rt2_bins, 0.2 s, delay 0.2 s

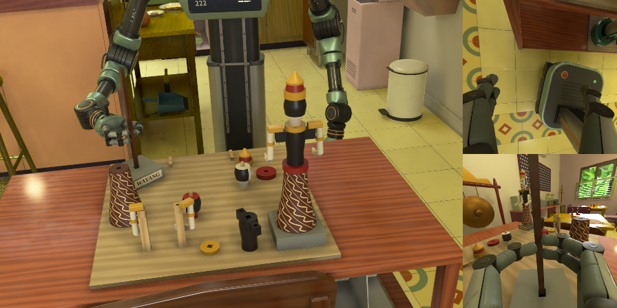R 548 -222 967, 66 75 0, 75 -66 0, 4, tips 0 -12 129, 12 9 130, -12 9 130. L 106 339 578, 29 -13 -95, 16 -97 19, 126, tips 0 75 145, 12 -74 147, -12 -74 147. Base. Camera 1803 202 1571, -88 -11 -46, -9 99 -6

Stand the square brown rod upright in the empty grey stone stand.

0 128 128 128 128 128 128 255 128 128 128 128 128 128 128 128 128 128 128 128 128 128 128 0 128 128 128 128 128 128 128 128 128 128 128 128
